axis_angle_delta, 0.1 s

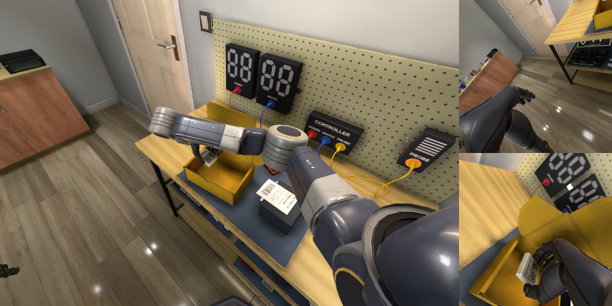R 579 -113 118, -17 -13 -98, 61 -79 0, 46, tips 15 16 124, 21 79 126, 4 75 125, -12 70 122, -27 73 109. L 303 379 152, 0 0 -100, -100 0 0, 96, tips 15 12 123, 21 -106 124, 4 -106 125, -13 -107 122, -28 -104 102. Base. Head -20 46. Camera 109 -26 617, 66 -24 -72, -34 -94 0

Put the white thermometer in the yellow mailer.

right position: 0.1 0.0 -0.6; rotation: -0.01 -0.17 0.98 0.1; gripper: 3.1; thumb: 0.1 1.4 -0.2; index: -0.1 -1.1 -0.2; middle: 0.0 -0.2 0.0; ring: 0.0 0.0 0.0; little: 0.0 0.0 0.0
left position: 0.0 0.0 0.0; rotation: 0.98 0.17 -0.06 0.1
